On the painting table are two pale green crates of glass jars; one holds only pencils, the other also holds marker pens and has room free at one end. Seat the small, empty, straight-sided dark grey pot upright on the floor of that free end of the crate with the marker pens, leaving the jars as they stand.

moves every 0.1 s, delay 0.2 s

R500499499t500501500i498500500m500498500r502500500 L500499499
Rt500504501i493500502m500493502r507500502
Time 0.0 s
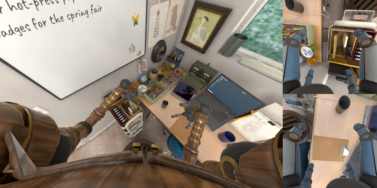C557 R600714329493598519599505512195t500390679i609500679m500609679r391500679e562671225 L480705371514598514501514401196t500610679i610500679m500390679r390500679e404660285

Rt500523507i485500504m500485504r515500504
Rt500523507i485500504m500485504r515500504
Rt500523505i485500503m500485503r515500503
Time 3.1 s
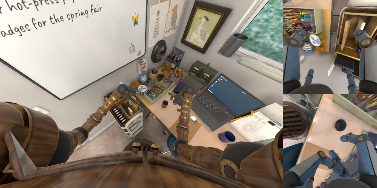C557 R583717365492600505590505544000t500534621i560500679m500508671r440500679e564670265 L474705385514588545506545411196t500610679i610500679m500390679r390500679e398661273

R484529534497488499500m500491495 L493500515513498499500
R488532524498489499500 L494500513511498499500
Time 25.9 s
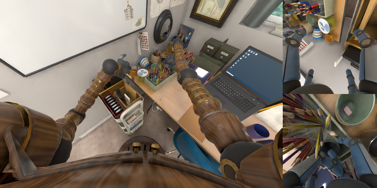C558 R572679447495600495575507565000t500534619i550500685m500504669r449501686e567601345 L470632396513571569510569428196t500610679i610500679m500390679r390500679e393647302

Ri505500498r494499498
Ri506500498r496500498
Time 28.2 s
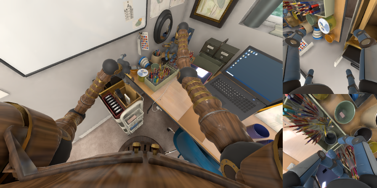C558 R573646446495600496575506565000t500534619i549500679m500504669r450500679e567598347 L470632396513571569510569428196t500610679i610500679m500390679r390500679e393647302

hold
hold
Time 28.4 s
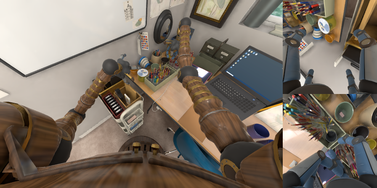C558 R574643445495600496575506565000t500534618i549500679m500504669r450500679e567596347 L470632396513571569510569428196t500610679i610500679m500390679r390500679e393647302

hold
hold
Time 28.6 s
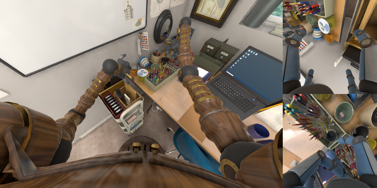C558 R574643446495600495575507565000t500534619i549500679m500504669r450500679e567596347 L470632396513571569510569428196t500610679i610500679m500390679r390500679e393647302

hold
R500500499
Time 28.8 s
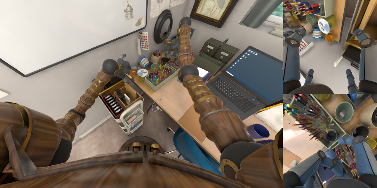C558 R574643446495600495575507565000t500534619i549500679m500504669r450500679e567596347 L470632396513571569510569428196t500610679i610500679m500390679r390500679e393647302

hold
hold
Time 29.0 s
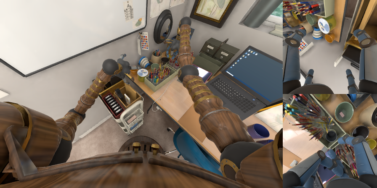C558 R574643446495600495575507565000t500534618i549500679m500504669r450500679e567596347 L470632396513571569510569428196t500610679i610500679m500390679r390500679e393647302

hold
R500488493504500500500t500491521i485500500m500509504r515500500
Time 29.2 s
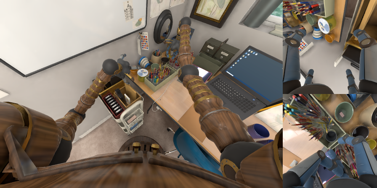C558 R574643446495600495575507565000t500534618i549500679m500504669r450500679e567596347 L470632396513571569510569428196t500610679i610500679m500390679r390500679e393647302

R499478490507500500500t500457550i486500500m500532510r514500500
R498479491508500500500t500434555i495500499m500529507r506500499e478517494
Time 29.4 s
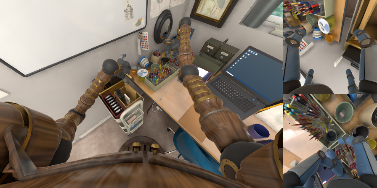C558 R574641445495600498575505566000t500533621i547500679m500506670r453500679e567599346 L470632396513571569510569428196t500610679i610500679m500390679r390500679e393647302

R500487491506500499500t500439535i507500499m500531504r493500499e464509496
R499494491505500499500t500454513i514500500m500525502r486500500e468508496
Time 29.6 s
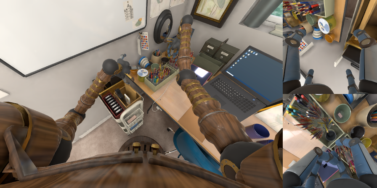C558 R574636444495600505575501566014t500494666i538500679m500527677r462500679e562604344 L470632396513571569510569428196t500610679i610500679m500390679r390500679e393647302

R500494492505501498500t500471504i517500500m500523501r483500500e480509495
R501493493505501498500t500477501i518500500m500520500r482500500e487509495
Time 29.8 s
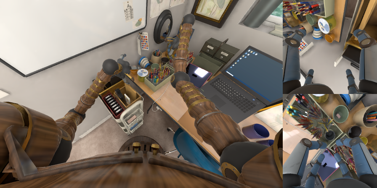C558 R574635442495599509575498566064t500460677i545500679m500543678r454500679e555607343 L470632396513571569510569428196t500610679i610500679m500390679r390500679e393647302

R500490492507500499500t500481500i518500500m500519500r482500500e488512493
R499487485511501498500t500482500i518500500m500519500r482500500e486523487
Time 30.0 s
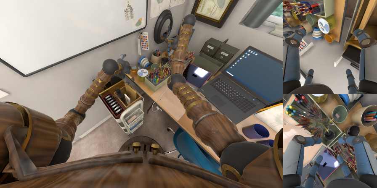C558 R574633441496599513576494565093t500444679i556500679m500556679r444500679e552610341 L470632396513571569510569428196t500610679i610500679m500390679r390500679e393647302

R498484479515501498500t500482500i518500500m500518500r482500500
R497485475517501498500t500483500i518500500m500518500r482500500
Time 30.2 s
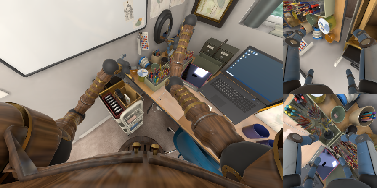C558 R573630438497598521576488564117t500431679i568500679m500568679r432500679e548615338 L470632396513571569510569428196t500610679i610500679m500390679r390500679e393647302

R498488473517501497500t500483500i518500500m500518500r482500500
R497492471517501498500t500486500i518500500m500518500r482500500
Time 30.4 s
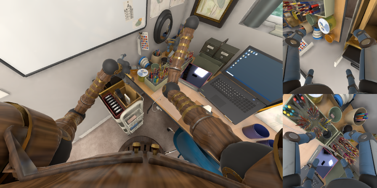C558 R573627434499594535576479561140t500420679i579500679m500579679r421500679e546624332 L470632396513571569510569428196t500610679i610500679m500390679r390500679e393647302

R497495472517501498500t500484501i518500500m500518500r482500500
R498498478513501498500t500482500i518500500m500517500r482500500
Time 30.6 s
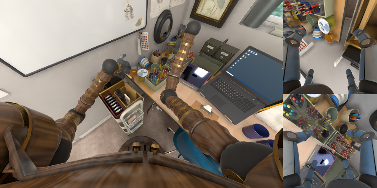C558 R572624428501588547576469557162t500409679i591500679m500591679r409500679e544633324 L470632396513571569510569428196t500610679i610500679m500390679r390500679e393647302

R498500485508500499500t500487500i513500499m500513500r487500499
R499500492504500500500t500493500
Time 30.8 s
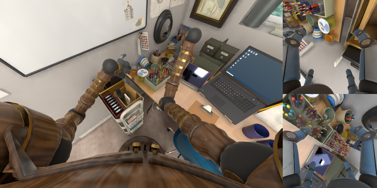C557 R572624424503583556576462552186t500397679i603500679m500603679r397500679e543640317 L470632396513571569510569428196t500610679i610500679m500390679r390500679e393647303

Rt500497500m500502500
Rt500499500i501500500
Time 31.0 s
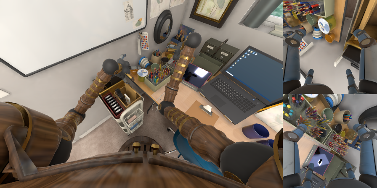C557 R571624422503580559576460551195t500391679i609500679m500610679r391500679e542643315 L470632396513571569510569428196t500610679i610500679m500390679r390500679e393647303

hold
hold
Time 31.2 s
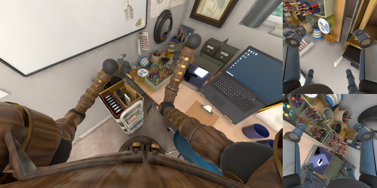C558 R571624422503580559576460551195t500390679i610500679m500610679r391500679e542643314 L470632396513571569510569428196t500610679i610500679m500390679r390500679e393647303

hold
hold
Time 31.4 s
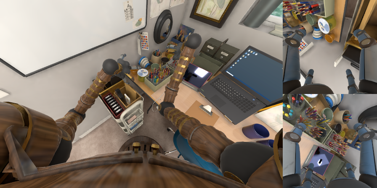C558 R571624422503581559576460551195t500390679i610500679m500610679r391500679e542643314 L470632396513571569510569428196t500610679i610500679m500390679r390500679e393647302

hold
hold
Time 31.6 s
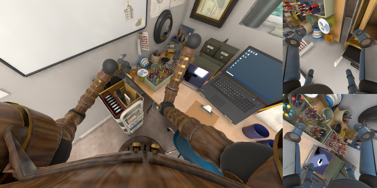C558 R571624422503581559576460551195t500390679i610500679m500610679r391500679e542643315 L470632396513571569510569428196t500610679i610500679m500390679r390500679e393647303

hold
hold
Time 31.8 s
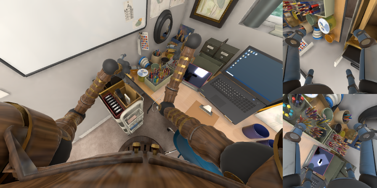C558 R571624422503581559576460551195t500390679i610500679m500610679r391500679e542643315 L470632396513571569510569428196t500610679i610500679m500390679r390500679e393647303

hold
hold
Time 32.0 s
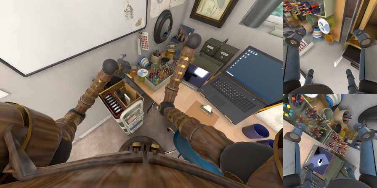C558 R571624422503581559576460551195t500390679i610500679m500610679r391500679e542643315 L470632396513571569510569428196t500610679i610500679m500390679r390500679e393647302

done
